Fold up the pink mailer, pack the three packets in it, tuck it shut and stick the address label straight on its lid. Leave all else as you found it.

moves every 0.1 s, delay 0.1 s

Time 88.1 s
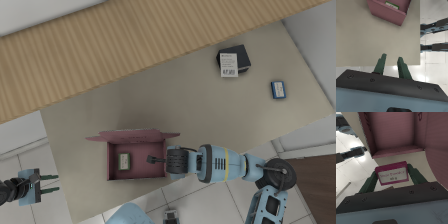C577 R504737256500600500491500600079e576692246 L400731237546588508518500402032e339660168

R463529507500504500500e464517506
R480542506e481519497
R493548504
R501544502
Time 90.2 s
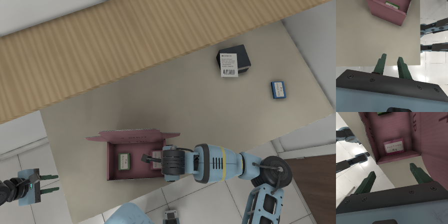C577 R512732254490599499493500600095e591689239 L400731237546588509518500402032e339661168

R554500511496494521500
R554501514496493522500
R553501515497493522500
R535500511499496515500
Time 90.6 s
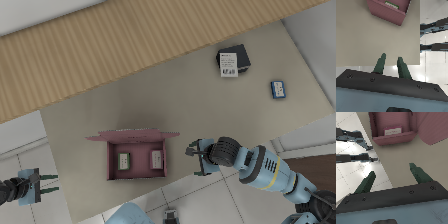C577 R532731259462592493485501599095e612682220 L400731236546588509518500402032e339661168

R513500504
hold
R498500500
hold
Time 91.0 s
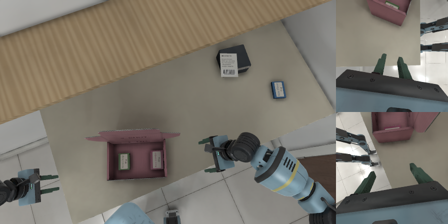C577 R538731261454588492483500598095e618677212 L400731237546588508518500402032e339661168

B500497500
B501493500
B502487500
B502481500
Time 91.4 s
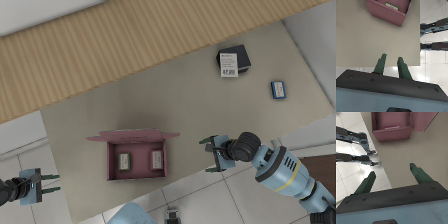C577 R540731261454588492483500598095e620677212 L402731237546588509518500402032e340661168

B502476500
B503473500
B504469501
B504466501
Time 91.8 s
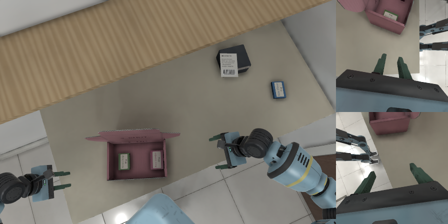C577 R550731264454588492483500598095e629677215 L413731240546588509518500402032e349661171

B504465500
B504465500
B504465501
B504465501
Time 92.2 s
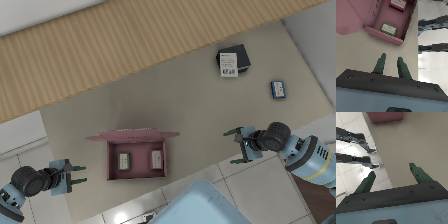C577 R565731269454588492482500598095e643677220 L427731245546588509518500402032e364661175

B504467500
B504470500
B503475500
B502479500
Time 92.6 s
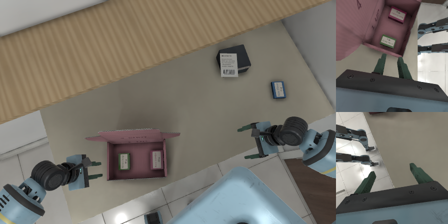C577 R579731274454588492482500598095e657677224 L441731249546588509518500402032e378661180

B502484500
B501488500
hold
hold
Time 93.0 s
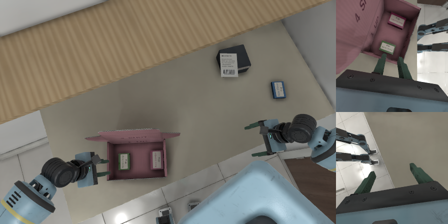C577 R585731275454588492482500598095e664677227 L447731251546588509518500402032e385661182

hold
hold
hold
R503501503500502500497
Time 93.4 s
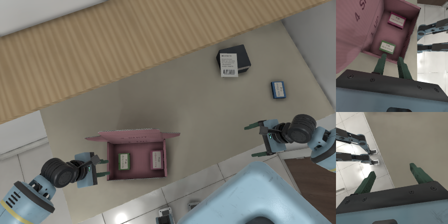C577 R584731275454588492482500598095e665677227 L446731250546588509518500402032e385661182

R512502515499512499497
R521503527498522497500
R527505533497527496500
R529505535497528496497
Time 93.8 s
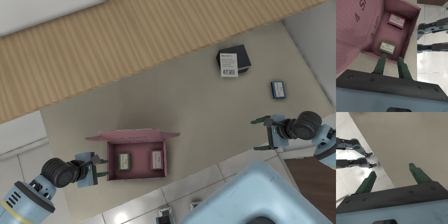C577 R591732283456590500504502600092e665676226 L447731250546588509518500402032e385661182

R529505535497528496500
R528504535497528496497
R528504535498529496500
R528504534498528496497
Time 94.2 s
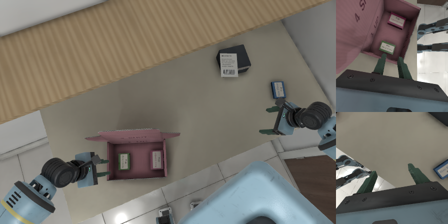C577 R604734298464592513546506589086e665677227 L447731250546588509518500402032e385661182

R529505533497528496500
R529505533497528496497
R529505533498528496500
R529504533498528496500e489503516
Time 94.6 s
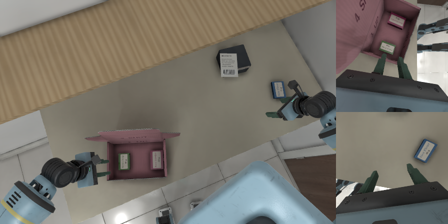C577 R616736312476595521579506562080e662679231 L447731250546588509518500402032e385661182

R530505533498528496500
R530504533498527496497
R530505532497527496500
R528503530497526496500
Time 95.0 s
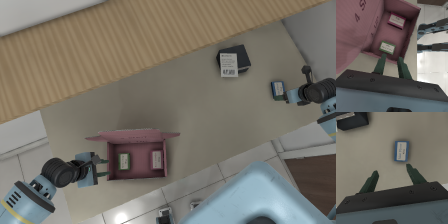C577 R632738328493597523598502519077e654682241 L447731250546588509518500402032e385660182

R516502518499516497500
R505501506500506498500
hold
hold
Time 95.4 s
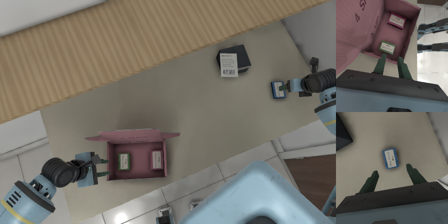C577 R636739333499597522600500504077e650683245 L447731250546588509518500402032e385660182

R499517506500500500497
R498534512
R498540513500500500497
R499535511
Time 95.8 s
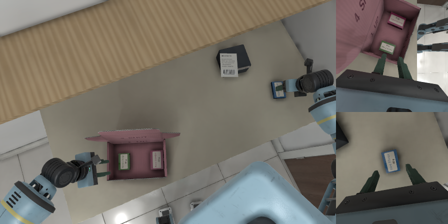C577 R635750337499598522600500504071e645687249 L447731250546588509518500402032e385660182

R499532508500500500497
R499528507
R499519505501500500497
R500511502
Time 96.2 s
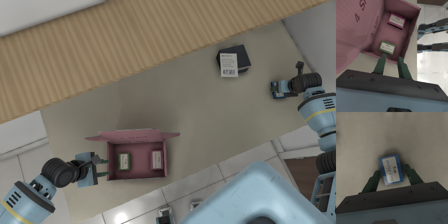C577 R635762339499598522600500504065e638692252 L447731250546588509518500402032e385660182

R501504501500500500497
hold
R499500500500500500497
hold
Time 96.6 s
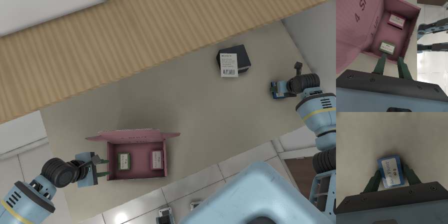C577 R635763340499597523600500504059e637693253 L447731250546588509518500402032e385660182

R500500500500500500497
hold
R500500500500500500497
hold
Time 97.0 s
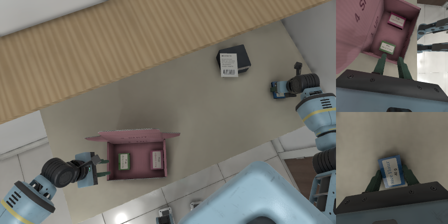C577 R635763340499597523600500504055e637693253 L447731250546588509518500402032e385660182

R500496500
R500473500500500500497e512486498
R500448499500499500500
R495438493501494500500
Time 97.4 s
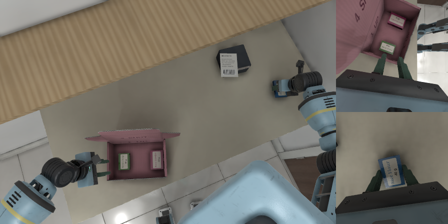C577 R635752340499597523600500504054e641688251 L447731251546588509518500402032e385661182

R487444484501488502500
R478463474502479503500
R471483466503473504500
R467494462503470505500
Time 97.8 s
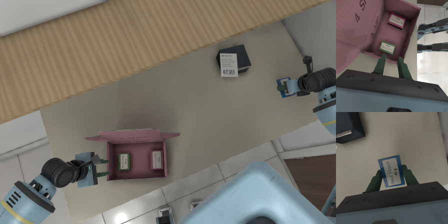C577 R626736329489596524595503532054e653682242 L447731250546588509518500402032e385661182

R466496460502469505500
R466497461502469504500
R467497460503469504500e514492483
R467497460503469505500e512491485
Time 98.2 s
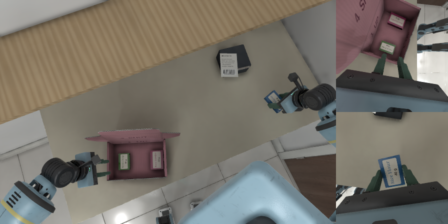C577 R613734315475595521574505567054e659681235 L447731250546588509518500402032e385661182

R468498459502469505500
R467498459502469505500
R468497460503470505500
R468496460503470505500
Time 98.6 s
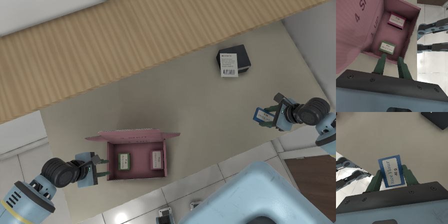C577 R599733298462592510537505593054e663678229 L447731250546588509518500402032e385661182

R468496459503469504500
R469497459503469504500
R472497462502472504500
R482498476501482503500
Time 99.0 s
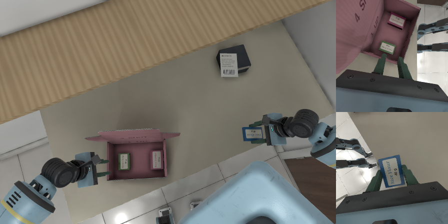C577 R584731279454589494488500599054e664679228 L447731250546588509518500402032e385661182

hold
R500500499
hold
B500501500
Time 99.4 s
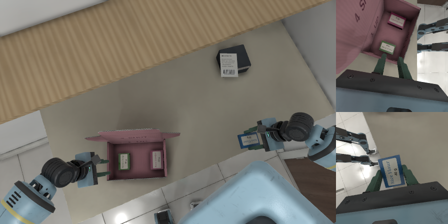C577 R582731276454588492482500598054e663679228 L447731250546588509518500402032e385661182

B498503499
B494507498
B490512496
B486517494
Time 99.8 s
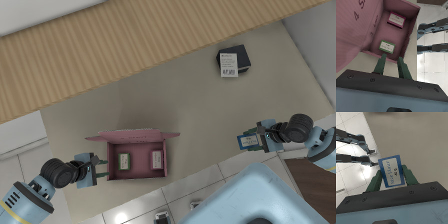C577 R582731275454588492482500598054e662679227 L446731249546588508517500402032e384661181

B483521492
R499499500 B480525491
B477529490
B475532489
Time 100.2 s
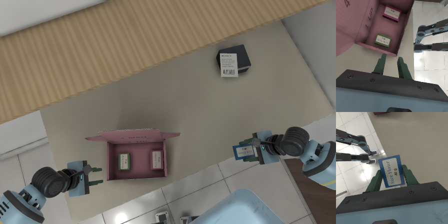C577 R576731264453588493485500599054e656679215 L439731242546588507515500401032e377661176

B473534488
B472536488
B471537488
B470538487
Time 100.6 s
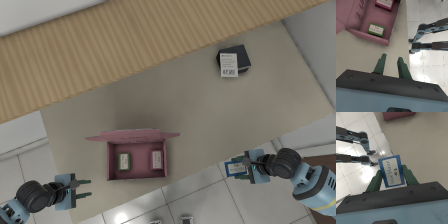C577 R567731248453588495488500599054e646679197 L429731231546588506512500401032e365661167

B471537487
B472536487
B473534488
B475532489
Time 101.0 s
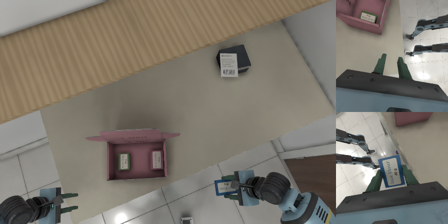C577 R556731231453588497492500600054e633679177 L418731219547588504508500400032e352661158

B477529490
B480525491
B483521493
B487516495
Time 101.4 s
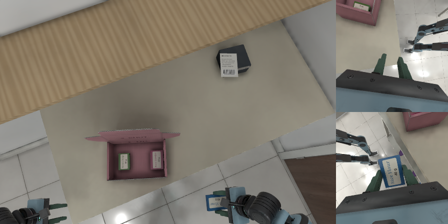C577 R548731219453588498495500600054e623679162 L410731211547588503505500400032e341661152

B491512496
B494507497
hold
hold
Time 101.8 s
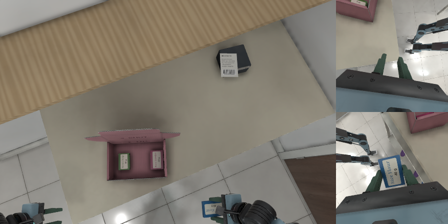C577 R544731214453588498496500600054e618679155 L406731208547588502504500400032e336661149

hold
hold
hold
hold
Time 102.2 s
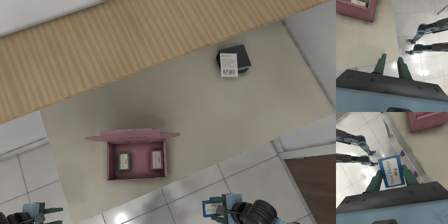C577 R545731214453588498496500600054e618679155 L407731208547588502504500400032e336661149

hold
R478501511500513500500
R457503523500526500500
R447503527500531501500
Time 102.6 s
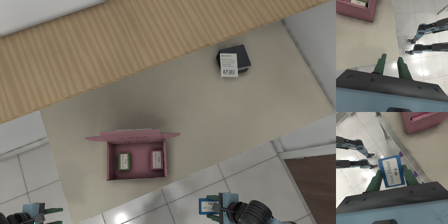C577 R539731217453588504509500600054e617681157 L407731208547588502504500400032e336661149

R448502527501532501500
R449502526501532501500
R450502527501533501500
R451502527501533501500
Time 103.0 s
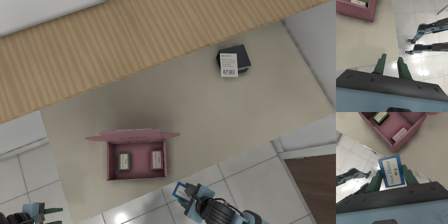C577 R514733231462588528558500581054e600695176 L407731208547588502504500400032e336661149

R451503526500532501500e445521537
R451503525500532501500e440517535
R452503525500532501500
R452504524500532501500
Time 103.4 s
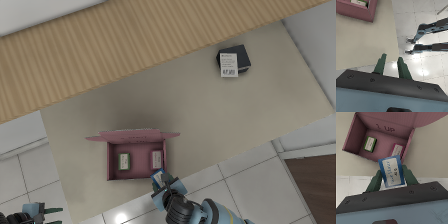C577 R496735241476588541586500551054e581702188 L407731208547588502504500400032e336660149

R453505524500531500500
R460517520500526500500
R470531516500520500500
R484544510500512500500e474512495
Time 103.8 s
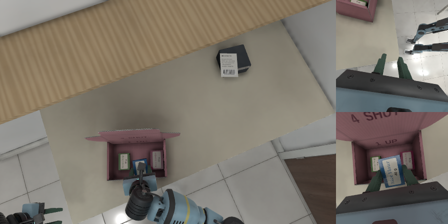C577 R476742251496588547600500508054e547708196 L406731208547588502504500400032e336660149

R495550504
R501545502
R501534500
R501518500
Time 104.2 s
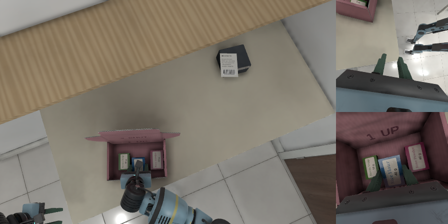C577 R475759253499588547600500504054e544712194 L407731208547588502504500400032e336661149

R501506499500499500513
hold
hold
hold
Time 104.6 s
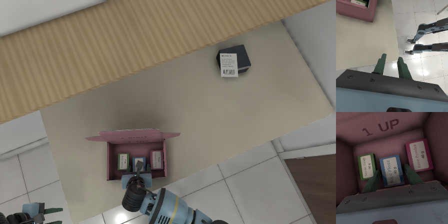C577 R475762253498588547600500505067e544714192 L407731208547588502504500400032e336661149

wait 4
R501500501
hold
hold
hold
R500482499 L504498513500500498500
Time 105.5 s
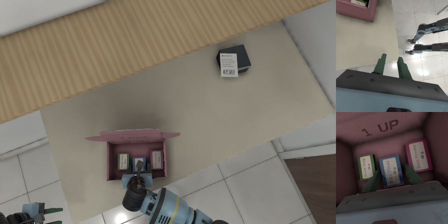C577 R475762253498588547600500505067e544714192 L407731208547588502504500400032e336661149

R500463499 L507496526500500497500
R500450499e503481513 L508495531500500496500
R503447498500499500500e506479514 L508496531500500496500
R514457501501489501500 L508495530500500496500
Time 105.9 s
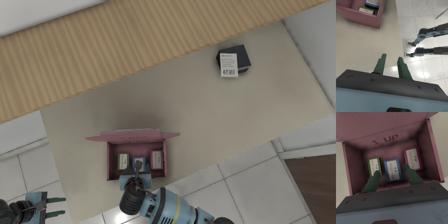C577 R475745252498588547600500505067e546710195 L409730218551586502504500400032e339660156

R526472505501478501500 L509495530500500496500
R534483508501471501500 L510495531501499496500
R536490508501469501500 L509495532501499496500e514501523
R535493507502469501500 L507496530500500496500e514501521
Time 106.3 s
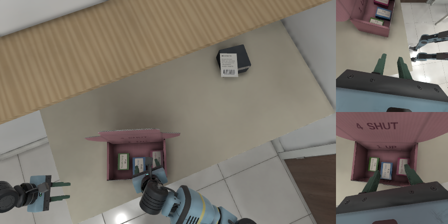C577 R486734254480587545593502538067e561703197 L413728232556583502504500400032e344661166

R535493507502468501500 L507495530501500495500e515503521
R537493507501468501500 L508496530501500495500
R537493506501468502500 L508496531500500496500
R537493505501468502500 L507496531500499497500
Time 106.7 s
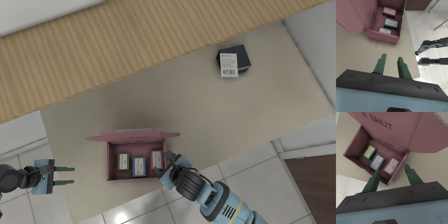C577 R502730257459585532565502576067e581697191 L416725245561579502504500400032e351662175

R537493505502468501500 L506496531500499497500
R537493505502468501500 L504498531
R536493507501469501488 L502499530500500499503e524503522
R530492517501473501500 L501499529e525502520
